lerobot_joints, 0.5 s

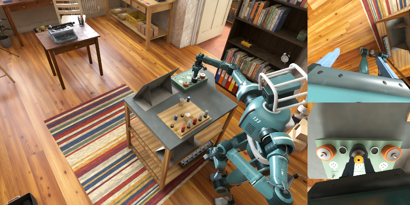R joints 34 86 -32 56 -95 89 7, 329 -713 121, 0 -1 -100, 62 79 0, 27. L joints 111 67 -101 123 -78 93 -124, 367 270 208, 0 1 -100, 0 -100 -1, 110. Torso joints 356. Base. Camera 769 847 1282, -3 -71 -70, -100 -1 5
{"right_j1.pos": 33.7, "right_j2.pos": 85.6, "right_j3.pos": -31.7, "right_j4.pos": 56.0, "right_j5.pos": -94.5, "right_j6.pos": 89.4, "right_j7.pos": 6.6, "right_grip.pos": 24, "left_j1.pos": 111.3, "left_j2.pos": 66.8, "left_j3.pos": -101.2, "left_j4.pos": 123.0, "left_j5.pos": -78.5, "left_j6.pos": 92.9, "left_j7.pos": -124.4, "left_grip.pos": 100, "t1.pos": 356.3, "forward.pos": 0.0, "left.pos": 0.0, "turn_left.pos": 0.0}

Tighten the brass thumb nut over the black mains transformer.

{"right_j1.pos": 33.0, "right_j2.pos": 85.8, "right_j3.pos": -31.3, "right_j4.pos": 56.2, "right_j5.pos": -93.9, "right_j6.pos": 89.3, "right_j7.pos": 57.0, "right_grip.pos": 17, "left_j1.pos": 111.3, "left_j2.pos": 66.8, "left_j3.pos": -101.2, "left_j4.pos": 123.0, "left_j5.pos": -78.5, "left_j6.pos": 92.9, "left_j7.pos": -124.4, "left_grip.pos": 100, "t1.pos": 356.2, "forward.pos": 0.0, "left.pos": -0.1, "turn_left.pos": 0.0}
